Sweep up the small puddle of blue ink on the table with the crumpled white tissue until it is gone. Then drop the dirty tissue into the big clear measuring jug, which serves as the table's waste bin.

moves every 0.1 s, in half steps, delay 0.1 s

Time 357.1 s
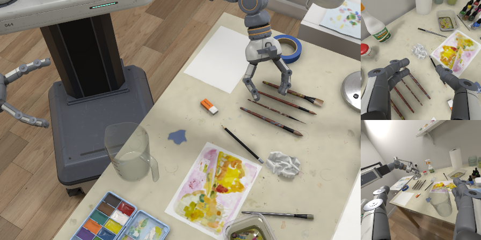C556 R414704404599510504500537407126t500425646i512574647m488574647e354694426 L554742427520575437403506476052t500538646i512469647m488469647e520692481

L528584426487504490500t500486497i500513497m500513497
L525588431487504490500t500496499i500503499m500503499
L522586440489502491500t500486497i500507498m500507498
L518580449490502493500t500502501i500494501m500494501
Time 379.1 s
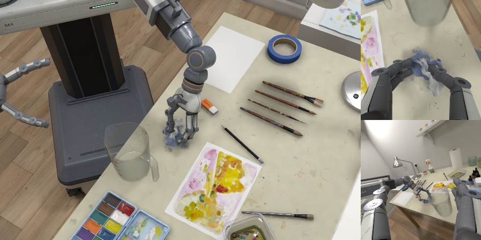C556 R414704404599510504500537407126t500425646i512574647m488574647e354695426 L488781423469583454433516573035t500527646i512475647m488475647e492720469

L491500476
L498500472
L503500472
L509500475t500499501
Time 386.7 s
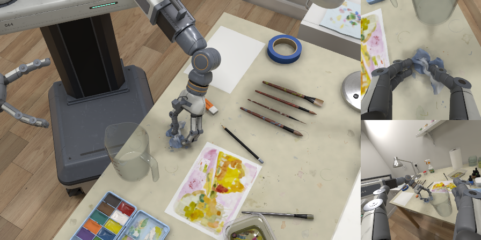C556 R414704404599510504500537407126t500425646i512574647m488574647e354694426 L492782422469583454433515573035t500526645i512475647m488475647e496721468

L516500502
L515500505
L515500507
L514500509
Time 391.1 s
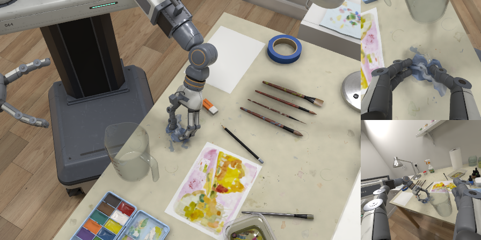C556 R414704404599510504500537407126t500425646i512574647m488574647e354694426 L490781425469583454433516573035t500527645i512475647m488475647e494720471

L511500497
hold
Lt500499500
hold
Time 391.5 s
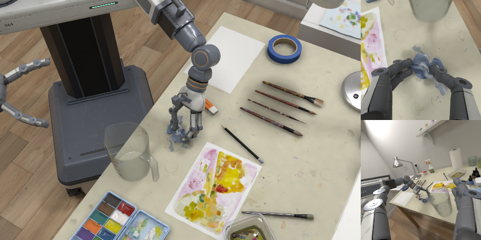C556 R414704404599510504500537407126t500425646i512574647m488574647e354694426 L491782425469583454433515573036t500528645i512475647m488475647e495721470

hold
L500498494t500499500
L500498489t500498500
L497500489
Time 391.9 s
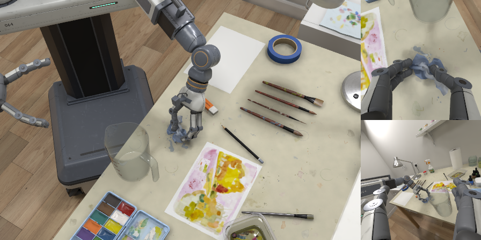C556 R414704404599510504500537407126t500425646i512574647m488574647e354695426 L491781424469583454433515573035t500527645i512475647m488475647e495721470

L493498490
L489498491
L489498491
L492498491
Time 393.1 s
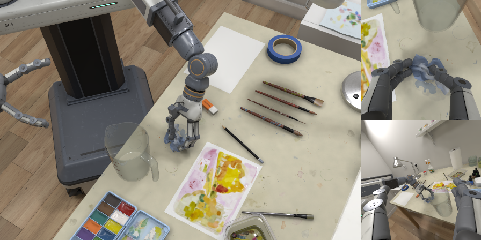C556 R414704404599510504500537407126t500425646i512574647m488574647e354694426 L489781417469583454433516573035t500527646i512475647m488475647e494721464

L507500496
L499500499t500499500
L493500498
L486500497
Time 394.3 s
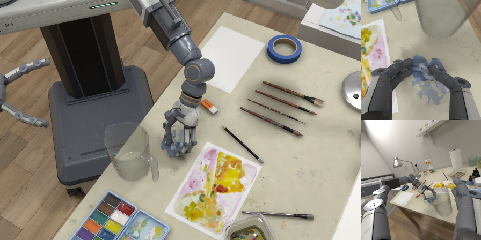C556 R414704404599510504500537407126t500425646i512574647m488574647e354695426 L487781412469583454433516573034t500526646i512475647m488475647e492721459

L504500487
L507498487t500501500
L509500489
hold
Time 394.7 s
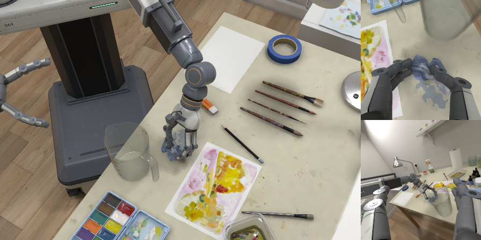C556 R414704404599510504500537407126t500425646i512574647m488574647e354694426 L488782409469583454433515573035t500527645i512475647m488475647e493721457

L501500501
L496500504t500499500
L490500504
L486498503
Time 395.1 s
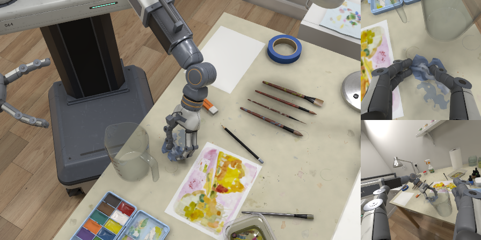C556 R414704404599510504500537407126t500425646i512574647m488574647e354695426 L488782409469583454433516573034t500526645i512475647m488475647e493721456

L483498500
L486498497
L487498496
L487498493
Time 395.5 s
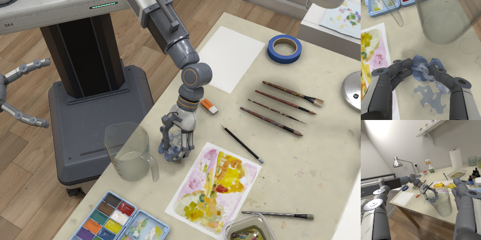C556 R414704404599510504500537407126t500425646i512574647m488574647e354695426 L485782408469583454433516573034t500526645i512475647m488475647e491721456

L489498491
L493498493
L500498497
L506498503
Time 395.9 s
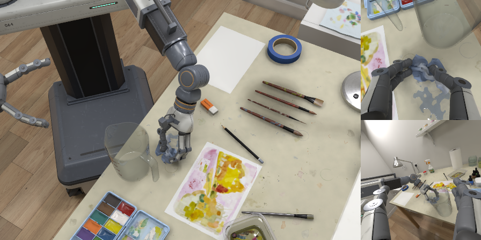C556 R414704404599510504500537407126t500425646i512574647m488574647e354694426 L483782407469583454433516573034t500526645i512475647m488475647e489721455

L508500509
L507500513
L504500516
L501498516t500501501
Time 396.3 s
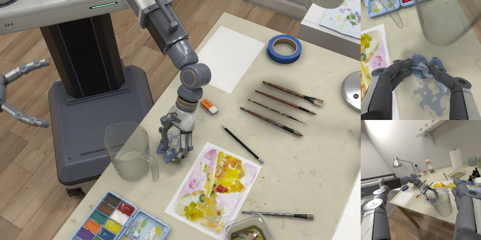C556 R414704404599510504500537407126t500425646i512574647m488574647e354694426 L484782408469583453433516572034t500526645i512475647m488475647e490721456

L498498516t500502501
L495498515
L494500514
L493500515
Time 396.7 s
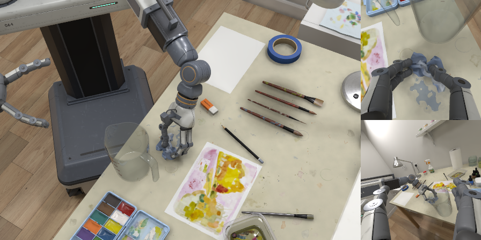C556 R414704404599510504500537407126t500425646i512574647m488574647e354695426 L484782411469583453433516572034t500526646i512475647m488475647e490721459

L491500514
L490500510
L487500504
L487500498t500503501
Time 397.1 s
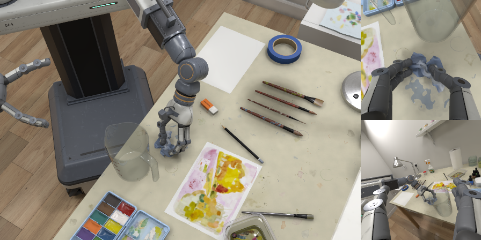C556 R414704404599510504500537407126t500425646i512574647m488574647e354695426 L482782413469583453433516572033t500525645i512475647m488475647e489721461

L490498493t500504501
L495498489
L500500486
L507500490
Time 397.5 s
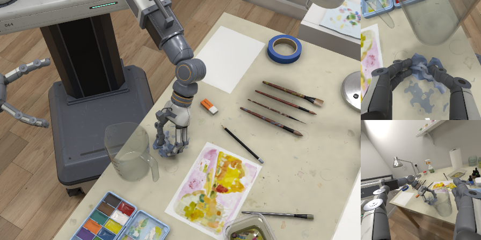C556 R414704404599510504500537407126t500425646i512574647m488574647e354695426 L481781412469583454433516573035t500527646i512475647m488475647e487721460

L510500493t500501500
L510500496
Lt500499500
Lt500498500
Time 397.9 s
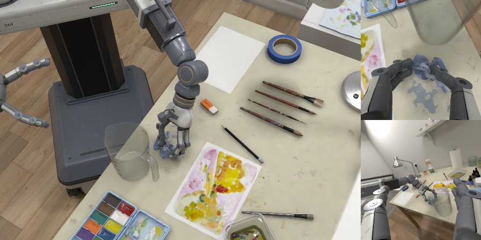C556 R413704404599510504500537407126t500425646i512574647m488574647e354695426 L482781411469583454433515573037t500529646i512475647m488475647e489721459

L500500500
Lt500497499
L504500501t500497499
L510500502
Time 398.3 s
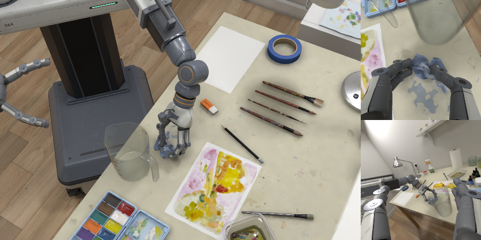C556 R414704404599510504500537407126t500425646i512574647m488574647e354695426 L483781411469583454433515573036t500527646i512475647m488475647e489721459

L513500507t500498500
L511498512
L507498516
L501498516
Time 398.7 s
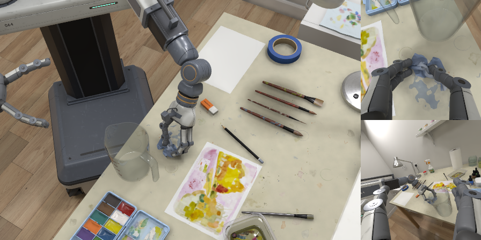C556 R414704404599510504500537407126t500425646i512574647m488574647e354694426 L485782412469583453433516573033t500525645i512475647m488475647e490721460

Lt500501500
L499498499
L506498492
L511498492t500501500
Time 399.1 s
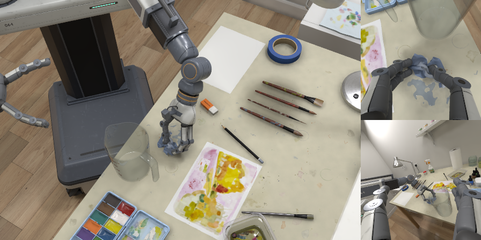C556 R414704404599510504500537407126t500425646i512574647m488574647e354694426 L485782413469583453433516573033t500525645i512475647m488475647e490721461

L516498496
L516498502t500501501
L515498507
L515498510
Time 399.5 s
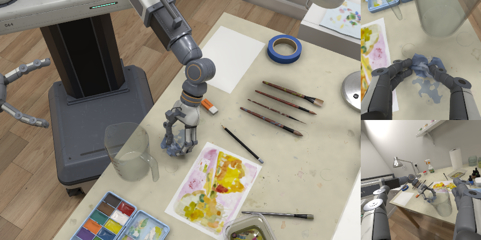C556 R414704404599510504500537407126t500425646i512574647m488574647e354694426 L488782413469583454433516573034t500526645i512475647m488475647e493721460

L514500512t500501500
L511500514
L505500517
L501500518
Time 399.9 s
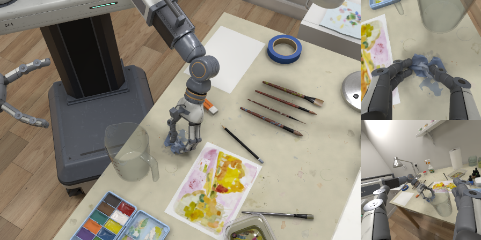C556 R414704404599510504500537407126t500425646i512574647m488574647e354695426 L490782415469583453433516572034t500526645i512475647m488475647e495721461

L495498515
L493498510
L494498500
L502500493
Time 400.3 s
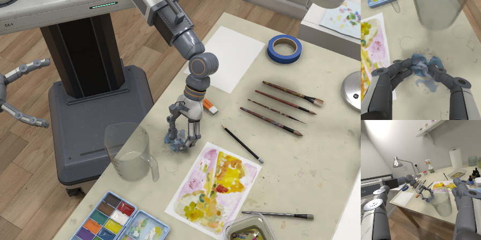C556 R414704404599510504500537407126t500425646i512574647m488574647e354695426 L490782417469583453433516573034t500526645i512475647m488475647e494721464

L510500490
L514500492
L517500495
L517500500
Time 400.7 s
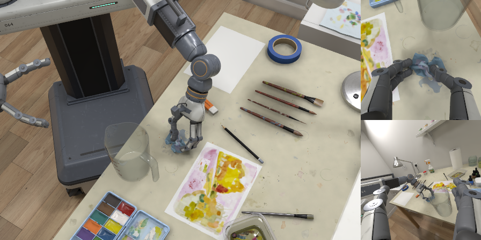C556 R414704404599510504500537407126t500425646i512574647m488574647e354694426 L491781416469583454433515573035t500527646i512475647m488475647e496721462

L518500505
L517500509
L514500512t500499500
L511500514
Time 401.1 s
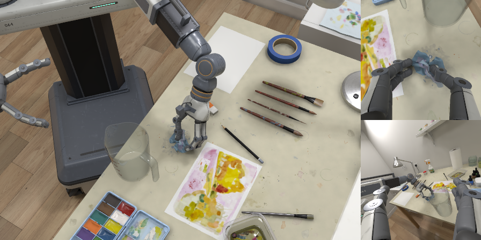C556 R414704404599510504500537407126t500425646i512574647m488574647e354695426 L495782417469583454433516573035t500527646i512475647m488475647e498721463

L507500516
L501498518
L494498517
L488498514
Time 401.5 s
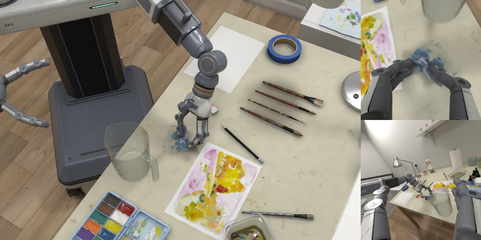C556 R414704404599510504500537407126t500425646i512574647m488574647e354695426 L496782420469583453433516573033t500525645i512475647m488475647e499721465

L484498507
L486498500t500502501
L490498493
L497498489
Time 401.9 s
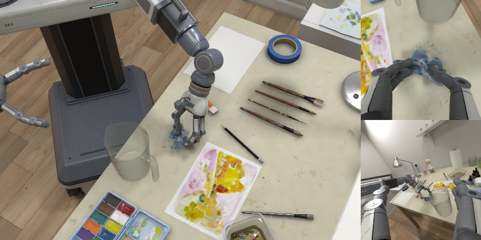C556 R414704404599510504500537407126t500425646i512574647m488574647e354694426 L493782420469583454433516573034t500526646i512475647m488475647e497721467

L504500487
L510500490t500501500
L511500495
hold
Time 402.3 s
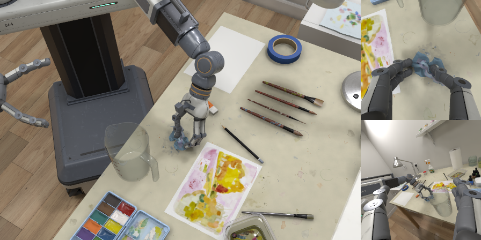C556 R414704404599510504500537407126t500425646i512574647m488574647e354694426 L494781418469583454433515573036t500528646i512475647m488475647e498721465

Lt500499500
L501500501t500498499
hold
L501500501
